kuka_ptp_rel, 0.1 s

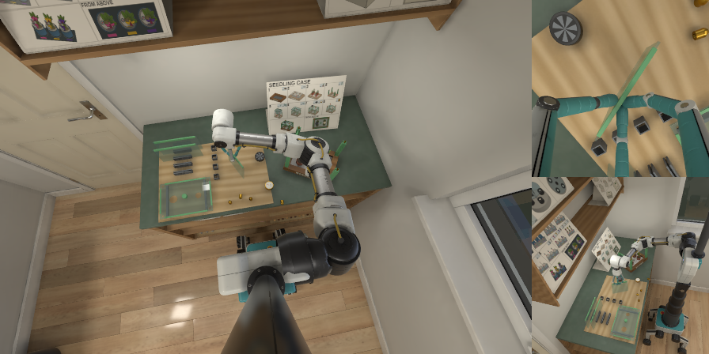R joints 70 13 -76 97 72 -101 -39, 543 69 134, -1 0 -100, -48 88 1, 5, tips 0 -10 197, 5 6 197, -6 6 196. Torso joints 446. Base. Camera 37 -13 1105, 35 -6 -93, -17 -99 0

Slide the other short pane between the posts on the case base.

PTP_REL {A1 0.01, A2 -0.34, A3 -0.04, A4 -0.07, A5 -0.03, A6 -0.06, A7 0.26}
GRIP(7.1)
SET_thumb({thumb_x 0.0, thumb_y -1.5, thumb_z 0.4})
SET_middle({middle_x -1.8, middle_y 1.5, middle_z 0.5})
